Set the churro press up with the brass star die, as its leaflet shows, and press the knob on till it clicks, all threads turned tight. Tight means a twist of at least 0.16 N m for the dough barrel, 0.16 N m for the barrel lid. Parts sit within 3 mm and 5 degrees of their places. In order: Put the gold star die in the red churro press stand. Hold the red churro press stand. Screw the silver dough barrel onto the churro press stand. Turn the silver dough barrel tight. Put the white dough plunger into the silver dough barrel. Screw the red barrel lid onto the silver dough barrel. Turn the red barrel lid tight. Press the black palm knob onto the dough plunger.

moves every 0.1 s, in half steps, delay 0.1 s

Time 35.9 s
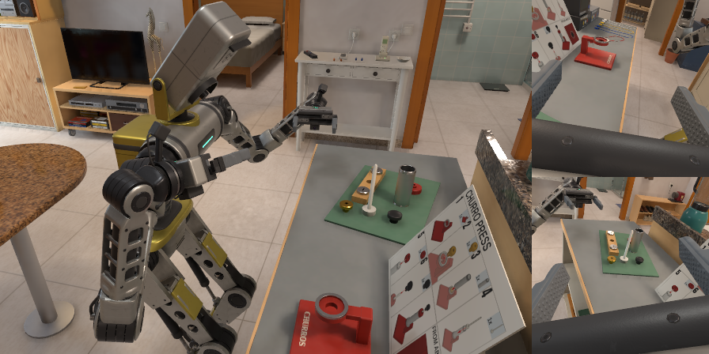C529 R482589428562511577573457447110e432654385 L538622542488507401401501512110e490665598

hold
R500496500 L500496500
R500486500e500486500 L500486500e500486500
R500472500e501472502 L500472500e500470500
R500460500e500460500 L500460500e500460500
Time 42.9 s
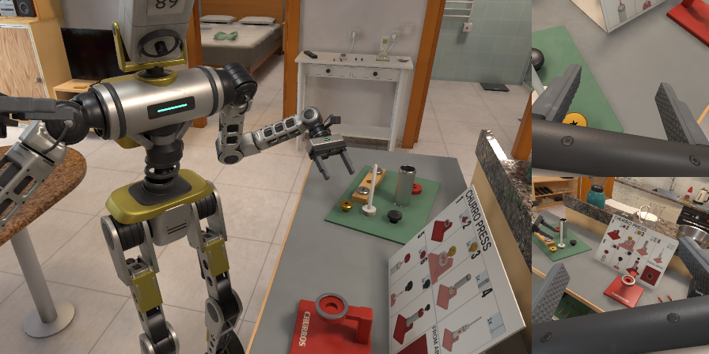C529 R421557405597511523525457414110e355621402 L557648514538553424411500455075e470644554

L526588554514464508500
L519562531509476505500
L513536512503488503500
L507518502
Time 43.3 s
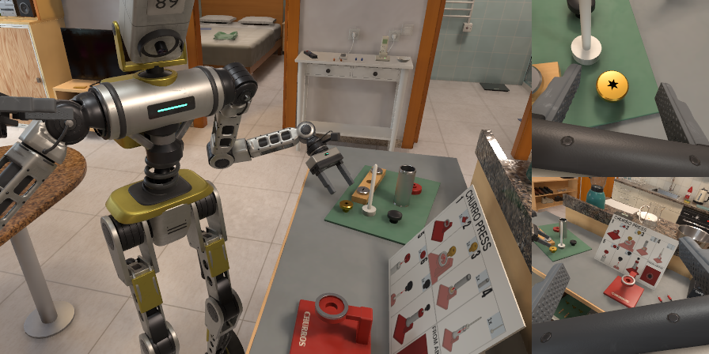C529 R421557405597511523525457414110e355621402 L561664524551560439423500436075e463646549

L502506499503498501500
hold
hold
L503514492
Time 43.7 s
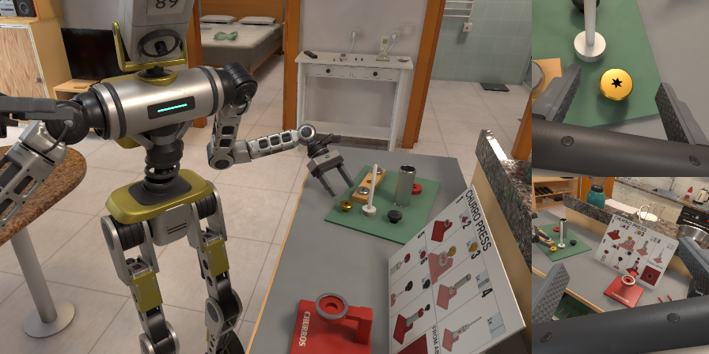C529 R421557405597511523525457414110e355621402 L562666524552561441425500434075e463646548

L509528486
L512534482498500501500
L512534482
L508526488
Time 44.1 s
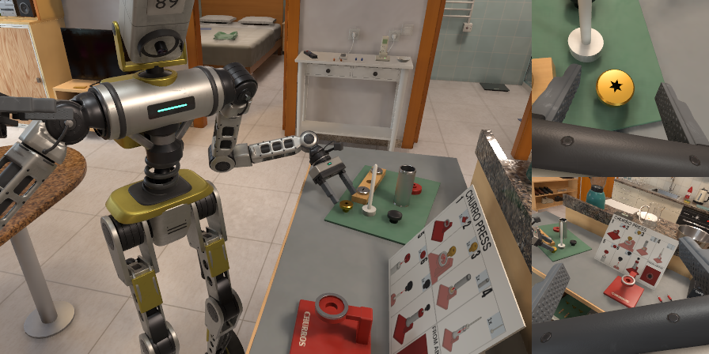C529 R421557405597511523525457414110e355621402 L564671521552561440424500435075e464647546

L506516493
L503508497
hold
hold
